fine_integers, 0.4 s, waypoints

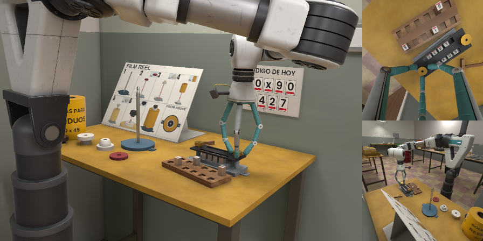R 469 -243 863, 0 0 -100, 90 44 0, 33, tips 0 -23 200, 20 11 199, -20 11 200. Base. Camera -329 -737 1162, 73 65 -23, 67 -74 3
46867,-24304,86254,16587,26643,-2,3263,0,-2274,19955,1971,1143,19929,-1980,1093,19958,0,0,0

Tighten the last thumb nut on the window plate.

46844,-24318,86303,16832,26505,0,2219,0,-1774,19955,1571,943,19929,-1480,893,19958,-4,-9,1
